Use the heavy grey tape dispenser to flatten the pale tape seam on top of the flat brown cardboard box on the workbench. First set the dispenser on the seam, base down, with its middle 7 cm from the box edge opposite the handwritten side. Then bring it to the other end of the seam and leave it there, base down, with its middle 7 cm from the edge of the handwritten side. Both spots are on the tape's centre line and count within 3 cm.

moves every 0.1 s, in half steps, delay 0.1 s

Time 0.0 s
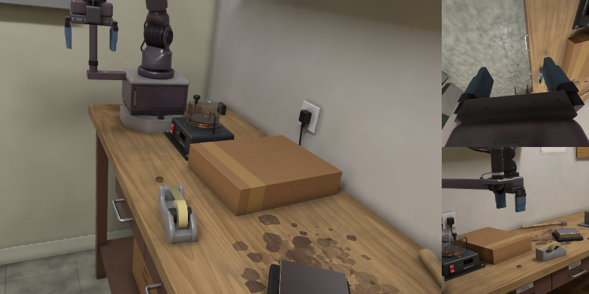C523 R422544496500600500591500541094e443472565

hold
R511502491
R526508478499500499500
R542516463496502499500
R556522451494502497500
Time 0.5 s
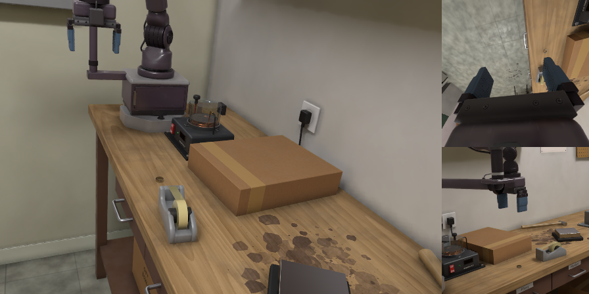C523 R426545493500600499591500541094e443472563

R565530443493502496500
R568536440491504498500
R571540440491504498500
R571542440493502496500
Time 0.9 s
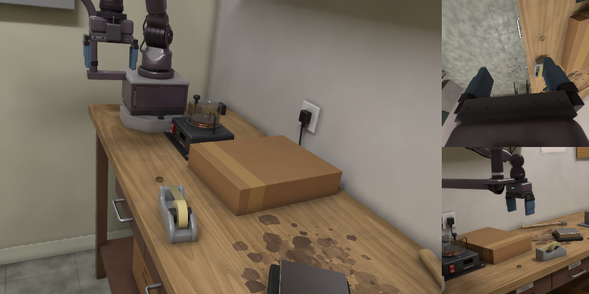C523 R440552481502600494592501538094e445476555

R570544442493502496500
R567548442491502498500
R565550443491504498500
R565552443493504496500
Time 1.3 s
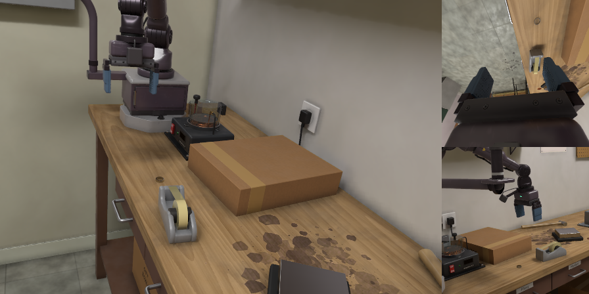C523 R455563467504599488593501537094e449483543

R564554445493502496500
R563556446491502498500
R561558445491502498500
R558562445493502496500
